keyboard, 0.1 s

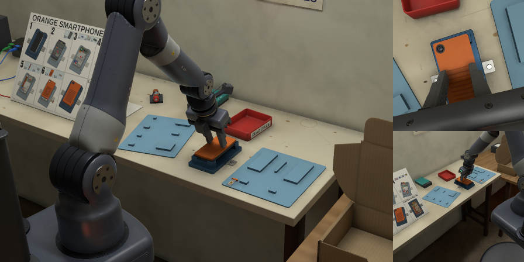R 22 909 1571, 21 93 30, 82 0 -57, 34. Camera 963, -2 49 87, 100 4 0

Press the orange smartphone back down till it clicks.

> r9 s2
